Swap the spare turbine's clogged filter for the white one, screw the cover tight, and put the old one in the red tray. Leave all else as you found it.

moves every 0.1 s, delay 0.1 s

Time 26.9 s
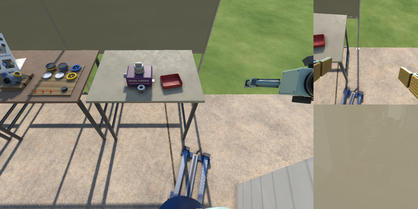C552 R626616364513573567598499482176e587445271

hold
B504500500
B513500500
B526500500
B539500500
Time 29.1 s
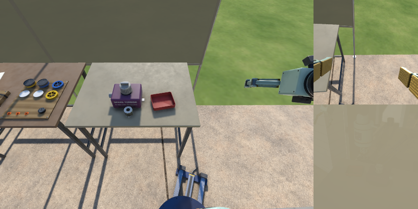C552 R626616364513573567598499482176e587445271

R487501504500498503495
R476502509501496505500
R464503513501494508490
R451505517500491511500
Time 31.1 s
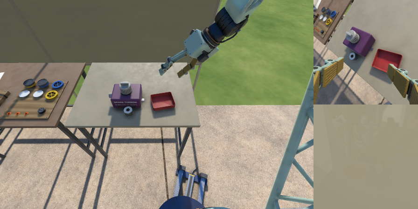C553 R518626402445583509578547541125e559465319

R438506522496488489495
R437506521498489487500
R438506522500491486494
R438506522502493485500
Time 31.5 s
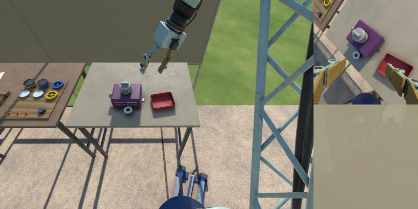C553 R491629411460591492576538552115e538474330

R438506522504494484495
R438507521506495483500
R441508521508497484497
R452513517509498487500
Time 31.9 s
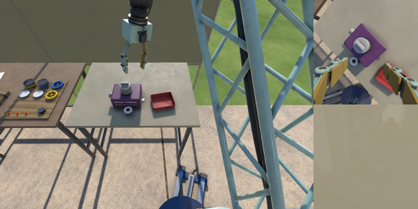C553 R465631421485598491578517561103e513485335

R466520512508499491500
R482521507
R494516503503500500500
R501508500
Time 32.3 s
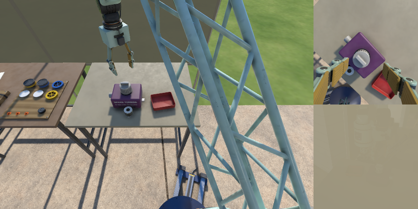C553 R450638426501600498578500563100e496494337

hold
hold
hold
R500505498500500500497
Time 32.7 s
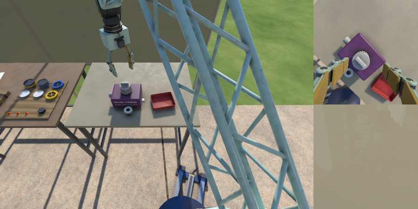C552 R449640426500600500578500563100e496494337

R499510495500500500492
R498519492
R497527489500499500490
R497532489
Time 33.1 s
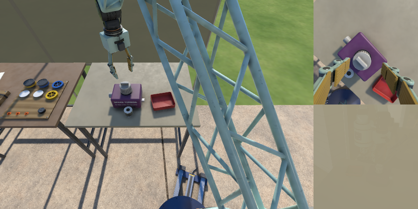C552 R449644424500600500578500563092e495495337

R498532491
R499531495
R499531498
R500531500
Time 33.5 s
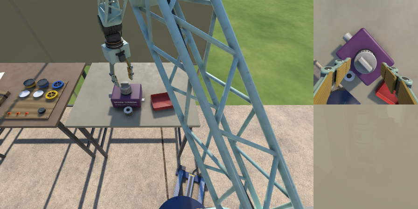C552 R448658421501600500577500564088e492500340

R500529500
R500522500
R500513500
R500506500
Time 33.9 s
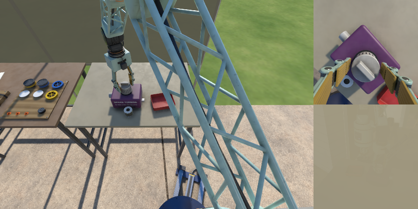C553 R448670421501600499577500564088e489507344

hold
hold
R500499500501499500479
hold
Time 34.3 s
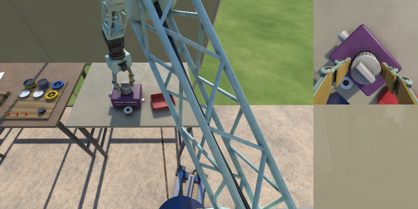C552 R448672421500600500577500564088e489507344

R500500500500500500500
hold
hold
hold
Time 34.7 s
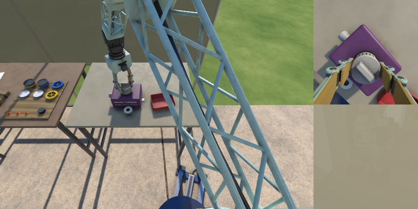C552 R448672421500600500577500564073e489507344

hold
R500500500500500500490
hold
hold
hold
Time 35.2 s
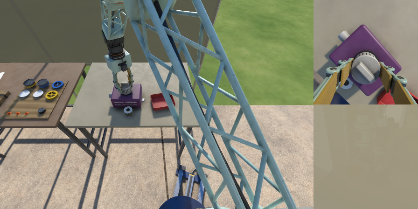C552 R448671421500600500577500564072e489507344

hold
R500500500500483500500
R500500500500466500500
R500500500500458500500
R501500500500458500500
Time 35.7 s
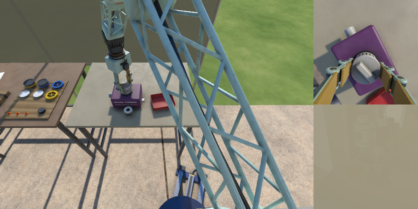C552 R448671421500600500553500585072e489507344

R501500500500458500500
R500500500500459500500
R500500500499459500500
R500500500499459500500
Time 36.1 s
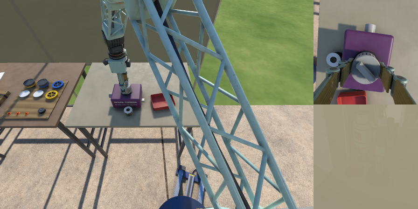C552 R448671421500600500493500600072e489507344

R500500501500459500500
R500500501500459500500
R500500501500459500500
R500500501500459500500
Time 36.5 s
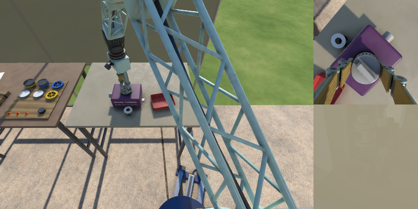C552 R448671421500600500436500577072e489507344

R500500501500459500500
R500500501500459500500
R500500501500459499500
R500500501500459499500
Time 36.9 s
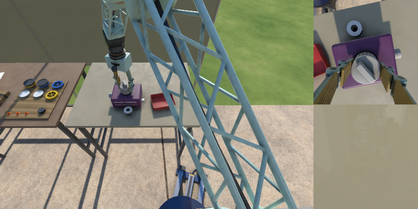C552 R448671421500600500403500526072e490507344

R500500501500459500500
R500500501500459500500
R500500501500459500500
R500500501500459500500
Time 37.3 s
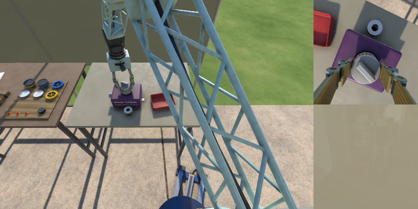C552 R448671421500600500406500465072e490507344

R500500501500459500500
R500500501500459500500
R500500501500459500500
R500500500500458500500
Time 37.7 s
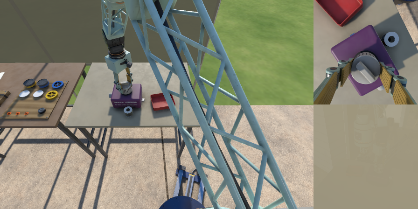C552 R448671421500600500451500413072e489507344

R500500500500459500500
R500500500500459500500
R500500500500459500500
R500500500500459500500
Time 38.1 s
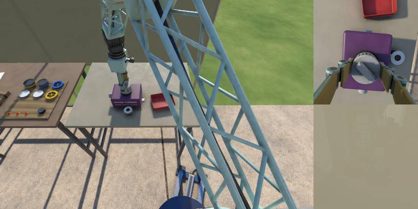C552 R448671421500600500510500401072e489507344

R500500500500459500500
R500500500500459500500
R500500500500459500500
R500500500500459500500
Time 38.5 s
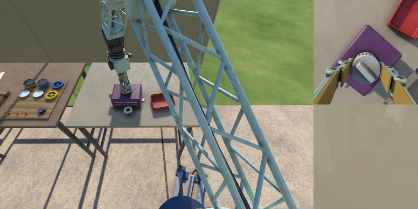C552 R448671421500600500560500420072e489507344

R500500500500459500500
R500500500500459500500
R500500500500459500500
R500500500500459500500
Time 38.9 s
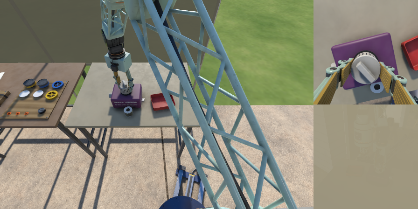C552 R448671421500600500597500477072e489507344

R500500500500459500500
R500500500500463500512
R500500500500477500500
R500500500500491500500
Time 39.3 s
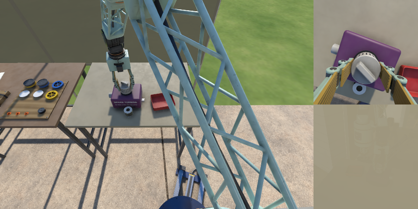C552 R448671421500600500597500526073e489507344

R500500500500500500500
R500500500500508500500
R500500500500523500500
R500500500500536500500
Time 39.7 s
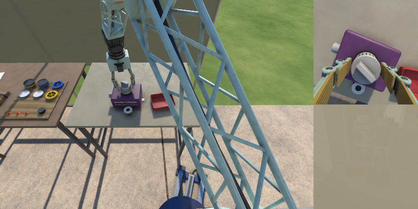C552 R448671421500600500598500520084e489507344

R500500500500541500500
R500500500500541500500
R500500500500541500500
R500500500500541500500
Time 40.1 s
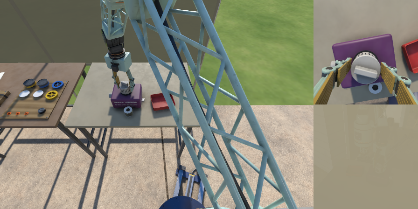C552 R448671421500600500592500461084e489507344

R500500500500541500500
R500500500500541500500
R500500500500541500500
R500500500500541500500
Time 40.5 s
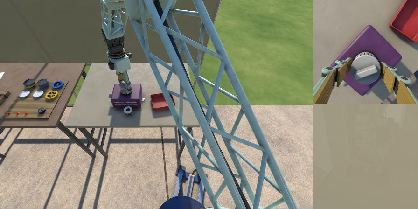C552 R448671421500600500552500415084e489507344

R500500500500541500500
R500500500500541500500
R500500500500541500500
R500500500500541500500
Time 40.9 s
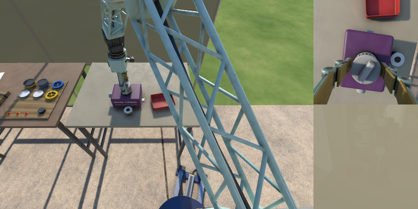C552 R448671421500600500493500400084e489507344

R500500500500541500500
R500500500500541500500
R500500500500541500500
R500500500500541500500
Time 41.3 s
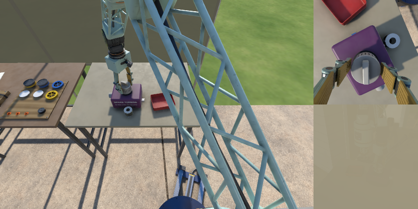C552 R448671421500600500436500423084e489507344

R500500500500541500500
R500500500500541500500
R500500500500541500500
R500500500500541500500
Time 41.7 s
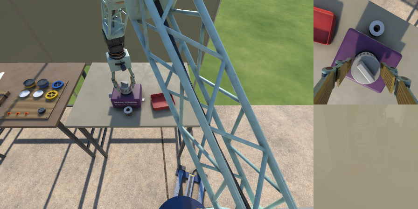C552 R448671421500600500403500474084e490507344

R500500500500541500500
R500500500500541500500
R500500500500541500500
R500500500500541500500
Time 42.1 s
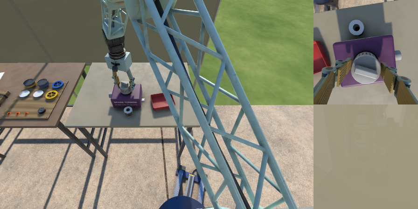C552 R448671421500600500409500542084e490507344

R500500500500540500500
R500500500500540500500
R500500500500541500500
R500500500500541500500
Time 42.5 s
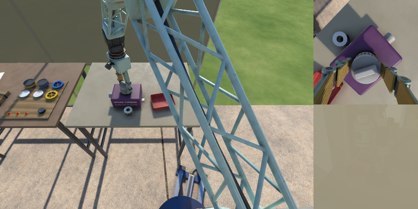C552 R448671421500600500450500587084e490507344

R500500500500541500500
R500500500500541500500
R500500500500541500500
R500500500500541500500
